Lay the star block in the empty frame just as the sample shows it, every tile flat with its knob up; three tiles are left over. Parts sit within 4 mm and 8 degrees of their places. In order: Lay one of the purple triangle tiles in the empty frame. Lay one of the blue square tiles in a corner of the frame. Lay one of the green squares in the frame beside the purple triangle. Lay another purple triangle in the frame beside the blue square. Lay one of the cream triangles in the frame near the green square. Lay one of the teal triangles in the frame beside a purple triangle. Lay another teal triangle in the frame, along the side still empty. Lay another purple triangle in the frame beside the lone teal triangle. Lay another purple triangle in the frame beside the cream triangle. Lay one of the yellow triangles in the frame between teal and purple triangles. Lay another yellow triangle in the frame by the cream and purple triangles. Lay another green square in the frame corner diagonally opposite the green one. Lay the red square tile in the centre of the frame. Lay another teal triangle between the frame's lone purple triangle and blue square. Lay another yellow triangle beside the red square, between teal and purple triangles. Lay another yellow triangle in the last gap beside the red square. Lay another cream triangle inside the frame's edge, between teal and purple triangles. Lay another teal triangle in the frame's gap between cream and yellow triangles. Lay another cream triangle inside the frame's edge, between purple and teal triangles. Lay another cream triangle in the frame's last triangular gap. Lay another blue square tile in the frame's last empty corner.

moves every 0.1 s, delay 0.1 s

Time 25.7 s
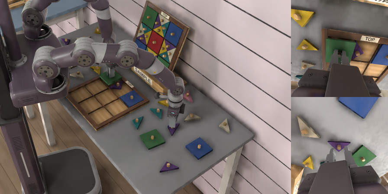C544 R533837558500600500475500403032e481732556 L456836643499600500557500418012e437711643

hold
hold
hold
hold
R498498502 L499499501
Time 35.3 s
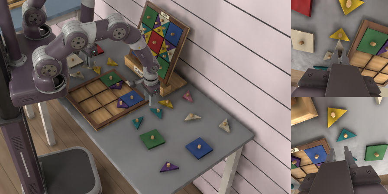C544 R507831587499600500552501414032e470714575 L429830655500600501569501428012e428703657

R520503495500506499500 L510504453499494500500
R516509496500505499500 L508510462498496500500
R510512498500503500500 L505514476498497499500
R504511500 L503513489499498499500
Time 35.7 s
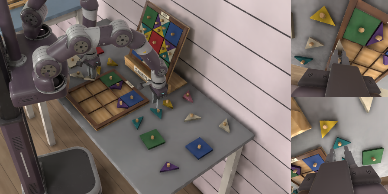C544 R515834585500600500544501410032e474720573 L433833636499600501575501433012e431705637

R500508500 L501509497
R499503500 L499504499
hold
hold
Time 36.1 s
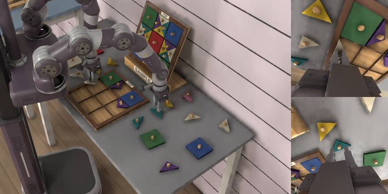C544 R516837585499600500544501410032e475724573 L433836634500600500575500434012e433709634

hold
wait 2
R499499502 L499500501
R498498502 L499500502
hold
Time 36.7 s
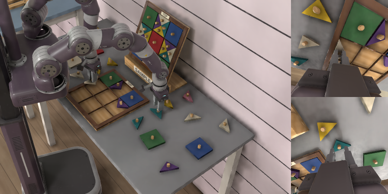C544 R516837585499600500544501410032e475724573 L433836634500600500575500434012e433709634

R499499500 L499499500
hold
hold
R499502500 L499501499
R499506501 L499503499
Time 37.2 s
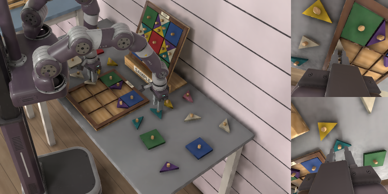C544 R516836585499600500544501410032e475724573 L433836635500600500575500434012e433709635

R499509501 L499505499
R500510500 L499506500
R500510500500500499500 L499507500
R499508500 L499506500
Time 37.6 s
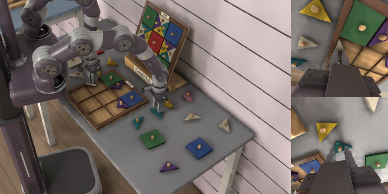C544 R516840585499600500544501410032e475727573 L433839634500600500575500434012e434711634

R499505500 L499504500
R498503500 L499503500
R499501500
hold
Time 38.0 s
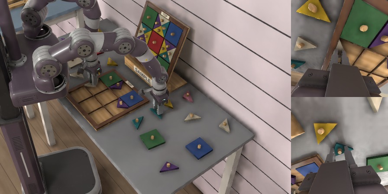C544 R516843585500600500544500410032e476730573 L434841634500600500575500434012e435714634

hold
hold
R499499500500500500468 L499500500500500500519
hold
hold
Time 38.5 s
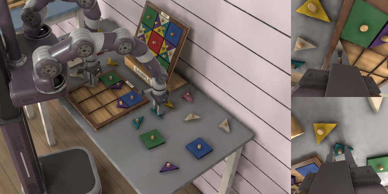C544 R516844585500600500544500410023e476730573 L433841634500600500575500434021e435714634

hold
R499494501 L499495500
R498486501 L499488501
R496478500 L498481504500499500500
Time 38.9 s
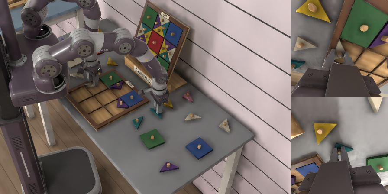C544 R516843585500600500544500410013e476729573 L434841634500600500575500434031e435713634

R493472500 L495475509500497500500
R486473501 L491478519500494500500
R478481501 L486486532500490500500
R473490502 L481494541500488500500
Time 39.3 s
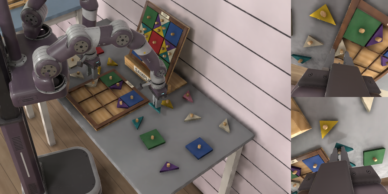C544 R513833585500600501544500410013e473719573 L432831639500600500578500438031e431704639

R471497502499501501500 L479498544500487500500
R470499502 L476499544501486501500
R469499502 L475499544501485501500
R469499501 L473500543501485500500
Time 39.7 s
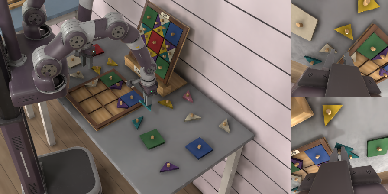C544 R501830586500600500543500410013e469712575 L423830657500600499589499454031e426703659

R469500500 L471500541501486500500
R469500501 L469500540502486501500
R470499501501501500500 L468500538502486501500
R470499501 L465500536501486501500
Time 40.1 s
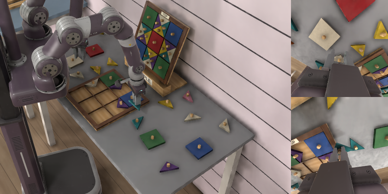C544 R490830586500600500543499410013e464708577 L413830674501600499596499472031e414703679

R469500500 L462500534501486501500
R469500501 L460500531501485501500
R470499501 L459499528501485500500
R470500500 L457500524501486501500
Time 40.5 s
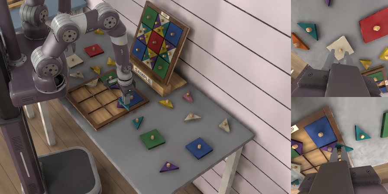C544 R475830587501600500542500409013e460705580 L394830691500600499600499495031e395703693

R470501500500501501500 L455501520501486501500
R473504500 L459504515501487501500
R479510500e498508511 L467509510501490501500e481504504
R487513500e504511510 L478512506501494501500
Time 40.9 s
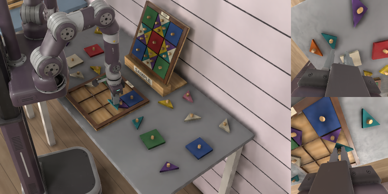C544 R462831587500600500542500409013e456704583 L375831700501600499599499516031e375704699

R494513499e502507505 L490512502500497500500e489513512
R498508499e502508502 L497509500
Re501504502
R500501499 L499500499501500501500
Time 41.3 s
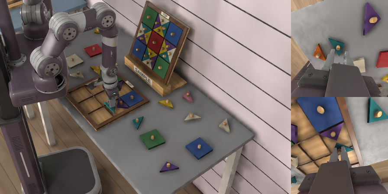C544 R459836587500600500542500409013e457709586 L369836702501600499598499522031e369709703

hold
hold
hold
hold
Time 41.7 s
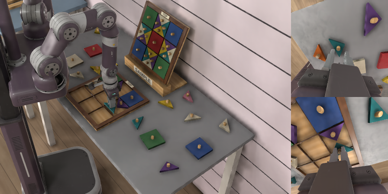C544 R459837588500600500542500409013e457709586 L369836702500600500598500522031e369709703

hold
R500499498
hold
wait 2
R500502499 L499499500
